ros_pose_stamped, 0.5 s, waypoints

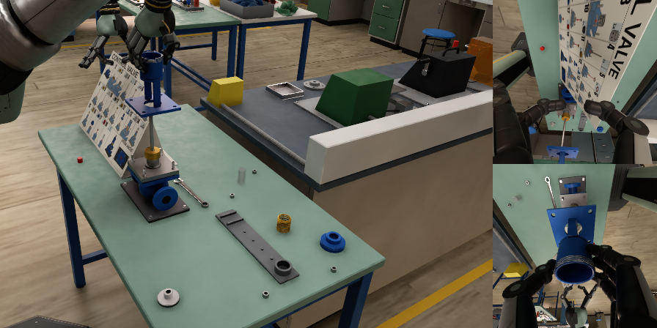R 439 -6 411, 1 32 -95, -100 1 0, 52, tips 0 -36 144, 23 25 146, 0 34 146, -23 24 146. L 463 301 303, 0 -25 -97, 100 0 0, 24, tips 0 22 129, 23 -102 130, 0 -20 131, -23 -102 130. Base. Camera -8 -1040 778, 51 70 -50, 83 -56 7
right_pose: {position: {x: 0.4392, y: -0.0057, z: 0.4108}, orientation: {x: -0.693, y: 0.702, z: 0.113, w: 0.116}}
right_gripper: {position: 0.0517}
right_thumb: {thumb_x: 0.0000, thumb_y: -0.0357, thumb_z: 0.1442}
right_index: {index_x: 0.0230, index_y: 0.0253, index_z: 0.1463}
right_middle: {middle_x: 0.0000, middle_y: 0.0337, middle_z: 0.1465}
right_ring: {ring_x: -0.0230, ring_y: 0.0242, ring_z: 0.1463}
left_pose: {position: {x: 0.4626, y: 0.3008, z: 0.3027}, orientation: {x: 0.700, y: 0.702, z: -0.091, w: 0.090}}
left_gripper: {position: 0.0244}
left_thumb: {thumb_x: 0.0000, thumb_y: 0.0221, thumb_z: 0.1291}
left_index: {index_x: 0.0230, index_y: -0.1020, index_z: 0.1298}
left_middle: {middle_x: 0.0000, middle_y: -0.0200, middle_z: 0.1306}
left_ring: {ring_x: -0.0230, ring_y: -0.1020, ring_z: 0.1298}
base: {forward: 0.0000, left: 0.0000, turn_left: 0.000}

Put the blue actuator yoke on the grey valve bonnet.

right_pose: {position: {x: 0.4320, y: -0.0063, z: 0.3324}, orientation: {x: -0.692, y: 0.703, z: 0.117, w: 0.114}}
right_gripper: {position: 0.0369}
right_thumb: {thumb_x: 0.0000, thumb_y: -0.0040, thumb_z: 0.1343}
right_index: {index_x: 0.0230, index_y: 0.0064, index_z: 0.1403}
right_middle: {middle_x: 0.0000, middle_y: 0.0160, middle_z: 0.1432}
right_ring: {ring_x: -0.0230, ring_y: 0.0069, ring_z: 0.1411}
left_pose: {position: {x: 0.4636, y: 0.3011, z: 0.3022}, orientation: {x: 0.700, y: 0.702, z: -0.091, w: 0.089}}
left_thumb: {thumb_x: 0.0000, thumb_y: 0.0218, thumb_z: 0.1290}
left_index: {index_x: 0.0230, index_y: -0.1035, index_z: 0.1291}
left_middle: {middle_x: 0.0000, middle_y: -0.0201, middle_z: 0.1300}
left_ring: {ring_x: -0.0230, ring_y: -0.1036, ring_z: 0.1291}
base: {forward: 0.0000, left: 0.0001, turn_left: 0.000}
